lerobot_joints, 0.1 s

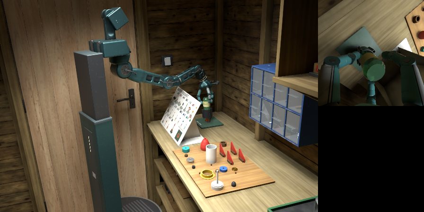R joints 2 61 46 -13 -74 168, 691 -94 967, -15 -34 -93, -98 -3 17, 62, tips 0 -39 152, 33 19 153, -35 20 153. Torso joints 656. Base. Camera -713 -1530 1627, 53 78 -32, 81 -58 -5
{"j1.pos": 1.9, "j2.pos": 60.7, "j3.pos": 45.7, "j4.pos": -13.1, "j5.pos": -74.1, "j6.pos": 167.6, "grip.pos": 42, "thumb_x.pos": 0.0, "thumb_y.pos": -38.9, "thumb_z.pos": 152.2, "index_x.pos": 33.3, "index_y.pos": 19.2, "index_z.pos": 152.8, "middle_x.pos": -35.0, "middle_y.pos": 20.2, "middle_z.pos": 152.8, "t1.pos": 656.1, "forward.pos": 0.0, "left.pos": 0.0, "turn_left.pos": 0.0}

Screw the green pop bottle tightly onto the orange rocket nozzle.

{"j1.pos": 1.9, "j2.pos": 61.4, "j3.pos": 47.5, "j4.pos": -13.0, "j5.pos": -76.4, "j6.pos": 167.0, "grip.pos": 41, "thumb_x.pos": 0.0, "thumb_y.pos": -38.9, "thumb_z.pos": 152.2, "index_x.pos": 33.0, "index_y.pos": 19.5, "index_z.pos": 152.8, "middle_x.pos": -33.8, "middle_y.pos": 19.8, "middle_z.pos": 152.7, "t1.pos": 656.1, "forward.pos": 0.0, "left.pos": 0.0, "turn_left.pos": 0.0}
